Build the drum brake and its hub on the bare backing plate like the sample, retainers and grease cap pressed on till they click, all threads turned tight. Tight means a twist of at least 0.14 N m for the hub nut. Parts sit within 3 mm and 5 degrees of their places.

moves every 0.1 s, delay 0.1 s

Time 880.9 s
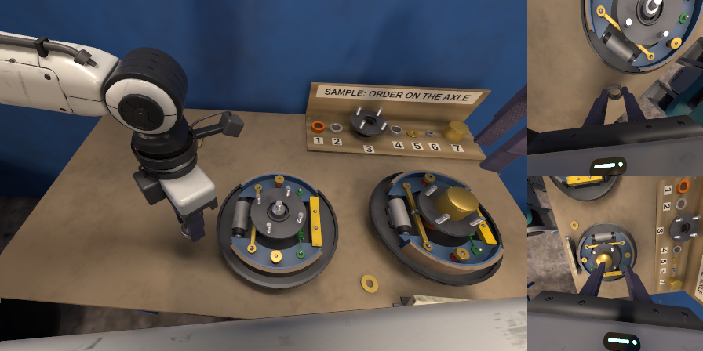C553 R589569317500600500535500594047e632522259 L468597300490599492564500423035e400513295 E496554

L546477510
L547477511
L547479511
L545486510
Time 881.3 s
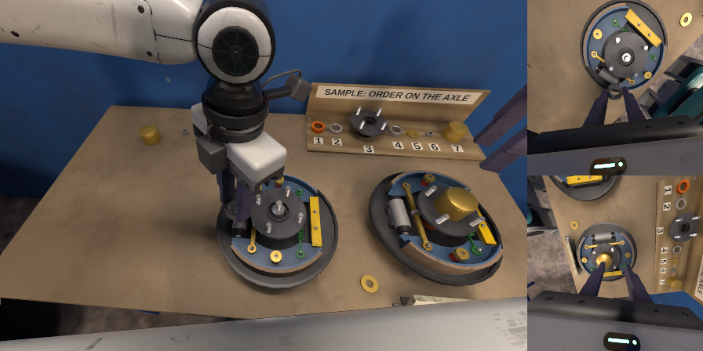C553 R589569317500600500535500594047e632522259 L492585305490599492564500423035e425508303 E496554

L541493509e540499505
L529502507e529501503
L517509504e516504502
L507508502
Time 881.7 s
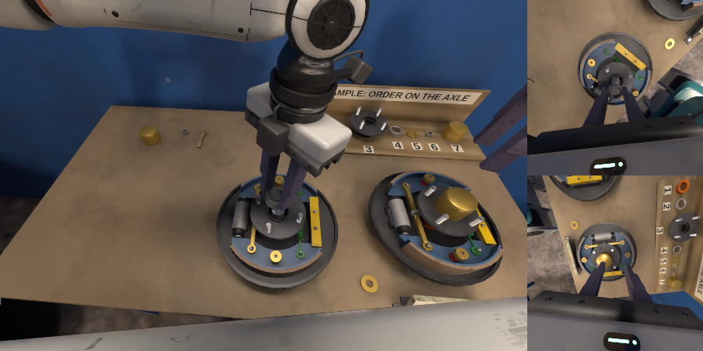C553 R589569317500600500535500594047e632522259 L505585307490599492564500423035e437508304 E496554

hold
hold
hold
L500502500
L500505499
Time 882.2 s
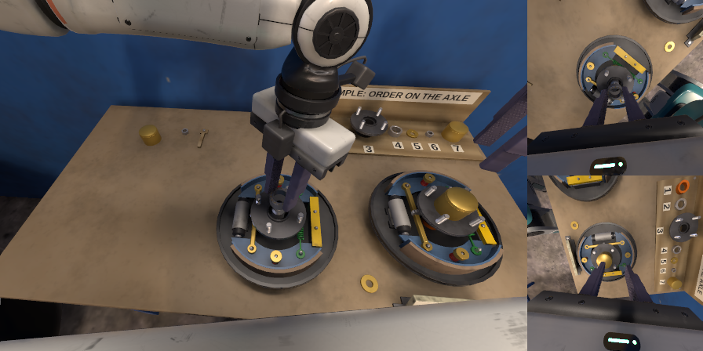C553 R589569317500600500535500594047e632522259 L506586308491599493564500423035e438509305 E496554

L500508499
L500511500
L499515500
L499518500
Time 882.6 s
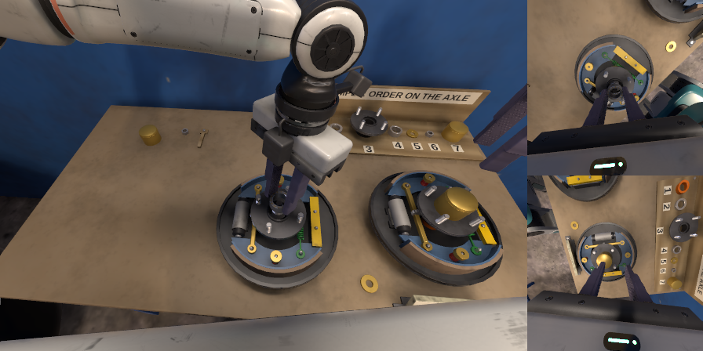C553 R589569317500600500535500594047e632522259 L506591308491599492564500423035e438512305 E496554

L500516500
L500512500
L500507500
hold
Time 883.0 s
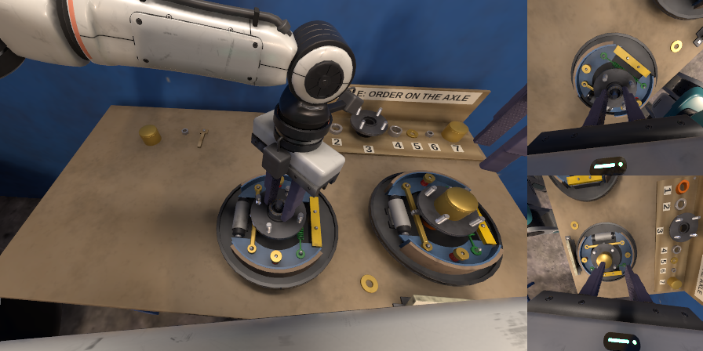C553 R589569317500600500535500594047e632522260 L506596308491599492564500423035e439514306 E496554

hold
L500505500499500500510
L500505500499500500509
hold
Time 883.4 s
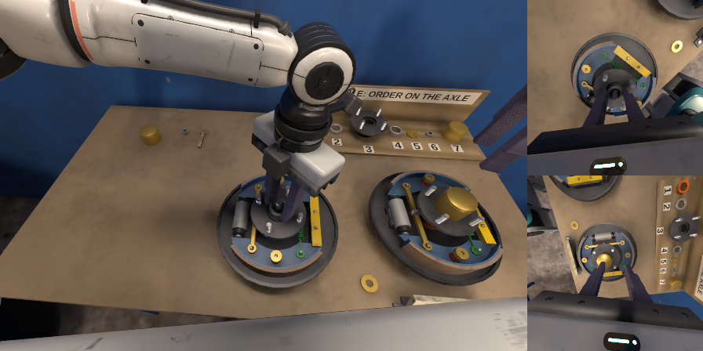C553 R589569317500600500535500594047e632522260 L506596308490599492564500424035e439514306 E496554

hold
L500504500
hold
hold
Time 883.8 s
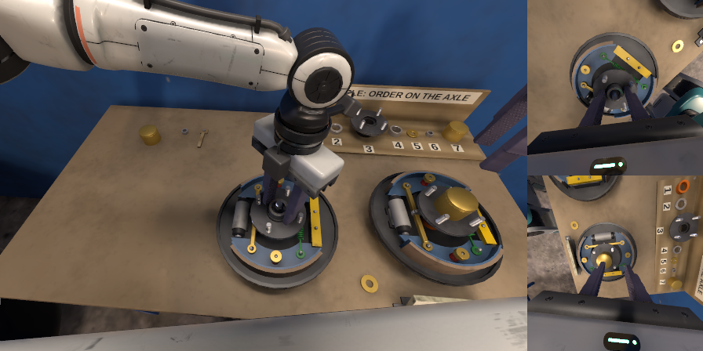C553 R589569317500600500535500594047e632522259 L506597307490599492564500423045e439515306 E496554

hold
hold
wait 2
L500492500
L500485500501500499500e496489497
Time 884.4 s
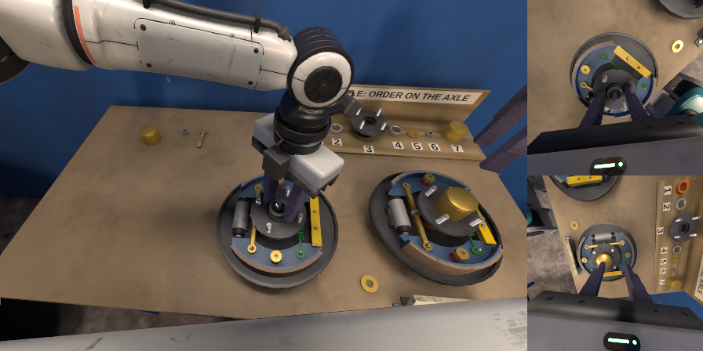C553 R589569317500600500535500594047e632522259 L506596308491599492564500423044e439514306 E496554

L500488500503500496500
L500495500505500494500
L500499501505500494500
L501500501504500496500
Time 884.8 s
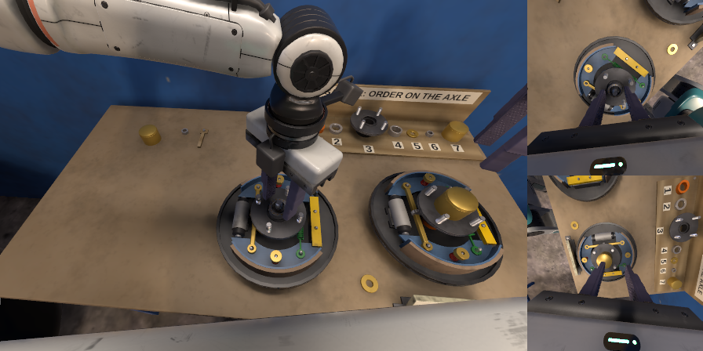C553 R589569317500600500535500594047e632522259 L506592308498600498564500423044e433511305 E496554

L501500500502500498500
L500500500
hold
L500500500500500500478
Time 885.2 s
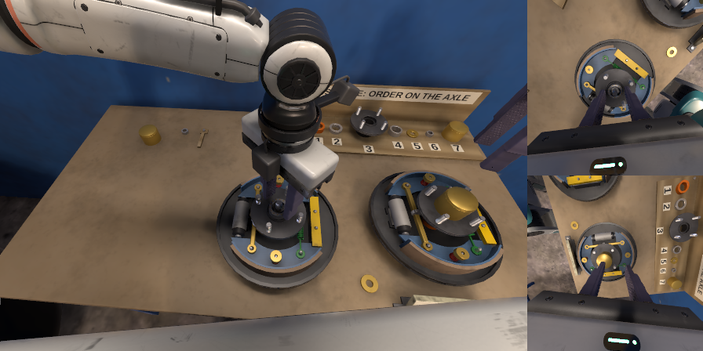C553 R589569317500600500535500594047e632522259 L506592308500600500564500423044e432511305 E496554

hold
hold
hold
hold
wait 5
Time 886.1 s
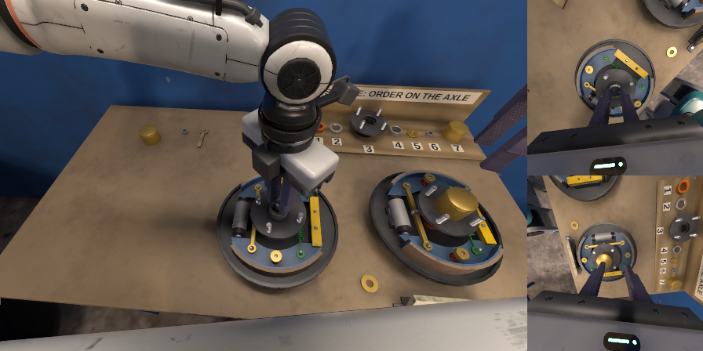C553 R589569317500600500535500594047e632522259 L506592308500600500564500423022e432511305 E496554

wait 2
L499504500
L499507500
L500507500
L500507500
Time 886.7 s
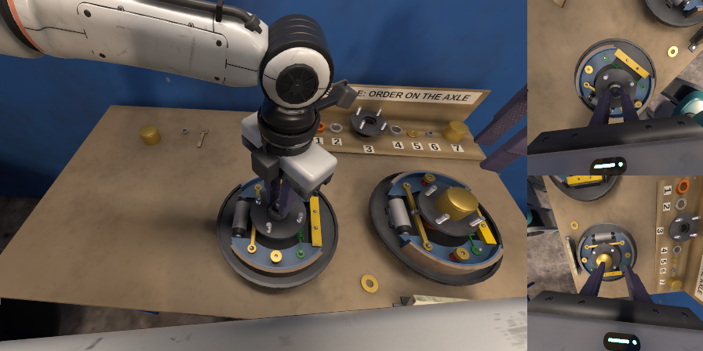C553 R589569317500600500535500594047e632522259 L506594308500600500564500423022e432512305 E496554

hold
L500505500
hold
hold
L500508500
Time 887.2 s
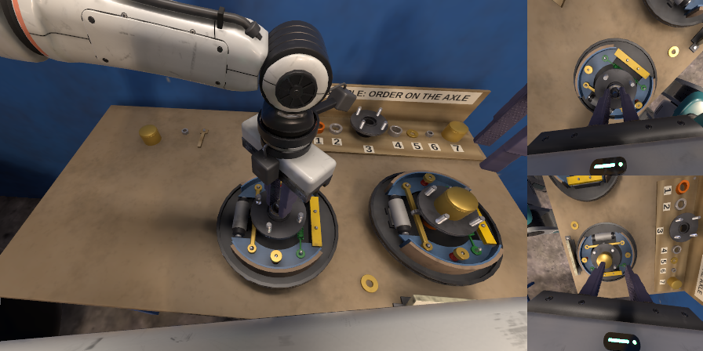C553 R589569317500600500535500594047e632522260 L506595308500600500564500424022e432512305 E496554

L500512500
L500514500
L500516500
L500517500
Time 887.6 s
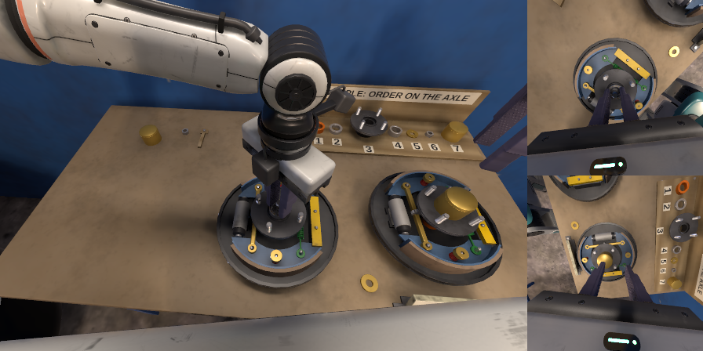C553 R589569317500600500535500594047e633522260 L506595308500600500564500424022e433513306 E496554

hold
hold
R490503499500503500500 L500505500
R479505496500507500500 L499493500
R469506493500511500500 L493477502500498500500e491485495
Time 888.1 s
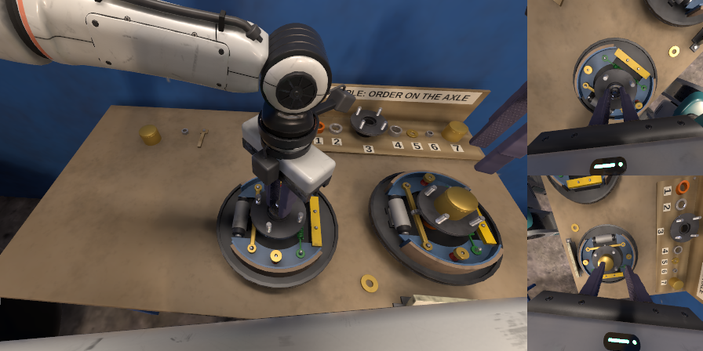C554 R584570316500600500540500592047e632522261 L506594308500600500564500424022e432512305 E496554

R461506490500514500500 L483467505500494500512e482480492
R456508488500516501500 L469481509500490500500e469488491
R454510489500517501500 L456499514500486500500
R453510489500517501500e483483526 L451506515500484500500
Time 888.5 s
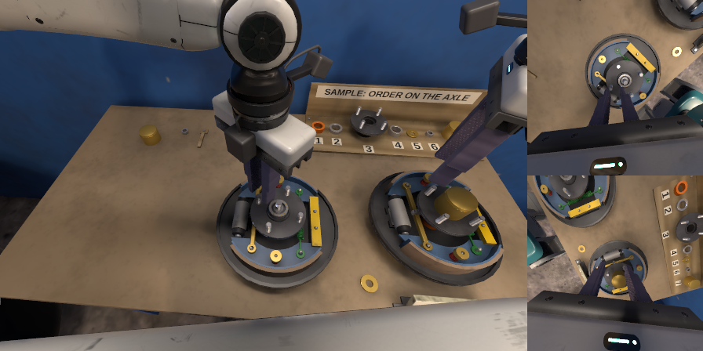C553 R568573312500600501557499582047e629518267 L496586311500600500573500431028e424507303 E496554

R454509488500517501500e479482528 L451508515500484500500
R455509488500517501500e474482530 L452509515500484501500
R454510488499517501500e471483531 L452508515500484501500
R454510488499517501500e467484531 L451508515500484500500
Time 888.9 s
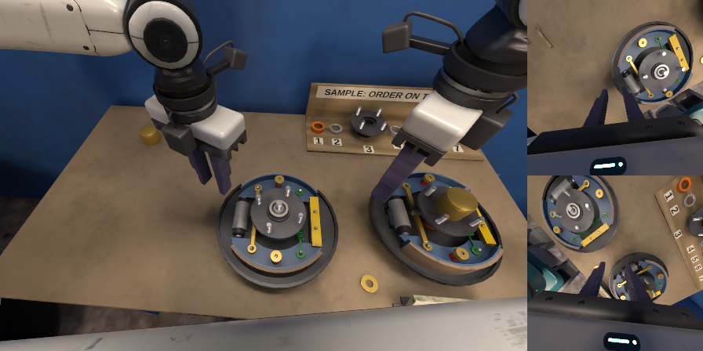C553 R547578307501600500576499564047e620510280 L474590318500600500588500452034e405509297 E496554

R454510489500517501500e464485530 L451508515500484500500
R457509490500516501500e463488527 L452508515500484501500
R463508491500514501500e466489521 L452508515500484501500
R471506493500511501500 L452508514500484501500
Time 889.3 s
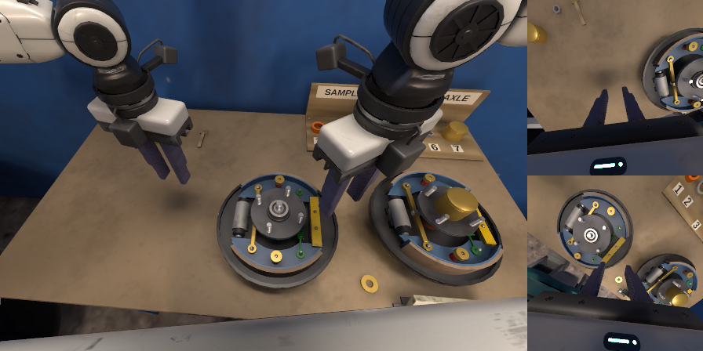C553 R528582302501600500590500544047e603503294 L452593325500600500597500475034e390513288 E496554

R479503495500507501500 L451508515500484500500
R489502498500504501500 L451508515500484500500
L452508515500484501500e485507484
L452508515500485501500e488505486
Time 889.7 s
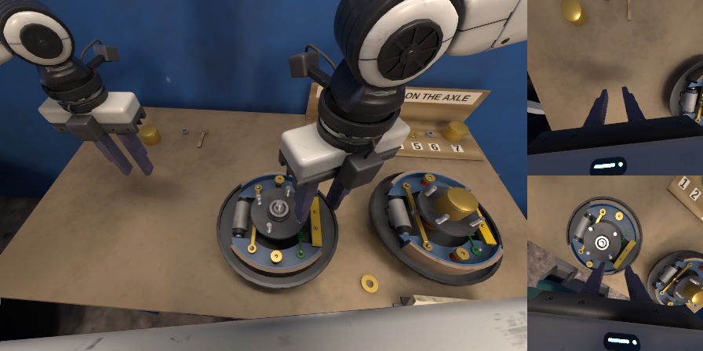C553 R520584300500600500594500535047e594501299 L430597332501600499600499500034e380517279 E496554

R501500500 L452507515501485501500e490506488
L451508515501484501500e491507489
L451508515500484501500e494505492
L452508515500484500500e496505495
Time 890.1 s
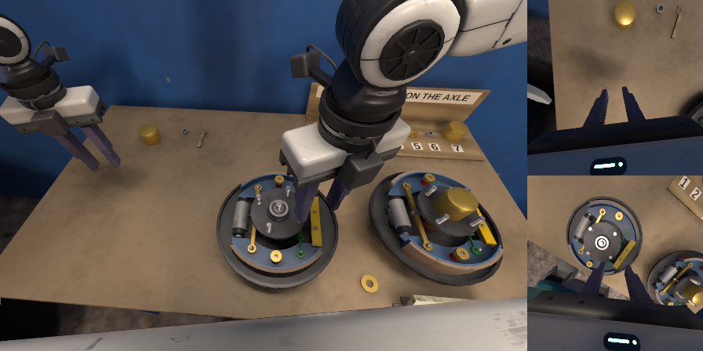C553 R520583300500600500594500535047e594501299 L406601340500600500596500527034e374520273 E496554

L452508515500484500500e498505498
L452508514500484501500
L453508515501484501500
L456507514501485501500
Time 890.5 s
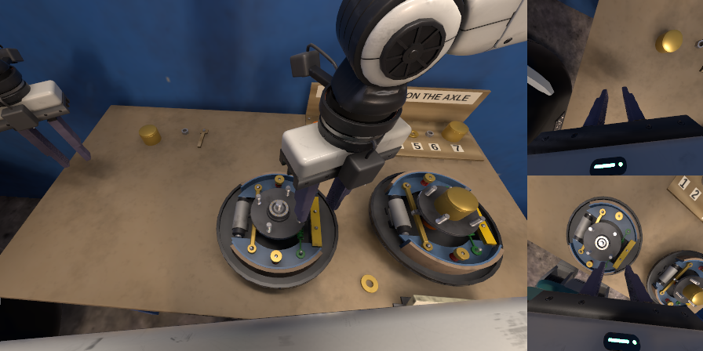C553 R520583300500600500594500535047e594501299 L385604346501600500586500550034e374523273 E496554

L460506513500487501500
L469505510500490501500
L479504507501493501500
L489501504
